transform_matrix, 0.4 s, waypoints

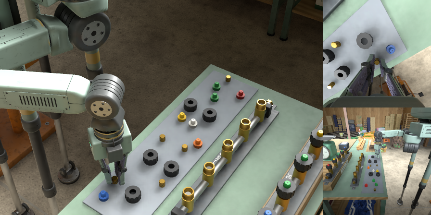R 488 -215 33, 0 0 -100, -58 -82 0, 13. Camera 985 -719 916, -42 59 -69, 82 58 0
matrix: 0.817 -0.576 -0.003 0.488 -0.576 -0.817 0.001 -0.215 -0.003 0.001 -1.000 0.033; gripper: 0.013

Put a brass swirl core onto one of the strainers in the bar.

matrix: 0.818 -0.576 -0.002 0.489 -0.576 -0.818 0.002 -0.215 -0.003 0.000 -1.000 0.038; gripper: 0.008
